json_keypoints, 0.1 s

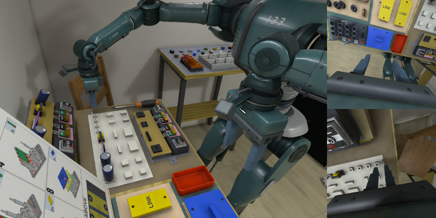R 588 -232 62, -1 0 -100, 0 -100 0, 17. L 329 274 216, 0 0 -100, 1 -100 0, 62. Base. Camera 609 520 534, -32 -76 -56, -94 35 6
{"right": {"points": [589.1, -233.0, 181.9, 587.7, -213.8, 62.0, 587.8, -251.0, 61.9]}, "left": {"points": [329.5, 274.3, 336.2, 329.5, 233.2, 216.1, 329.1, 315.5, 216.2]}, "base": [0.0, 0.0, 0.000]}

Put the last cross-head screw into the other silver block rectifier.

{"right": {"points": [599.1, -238.0, 172.0, 598.4, -219.3, 52.0, 598.5, -256.5, 51.9]}, "left": {"points": [329.6, 274.2, 336.0, 329.5, 233.2, 215.9, 329.0, 315.5, 216.0]}, "base": [-0.2, -0.1, 0.000]}
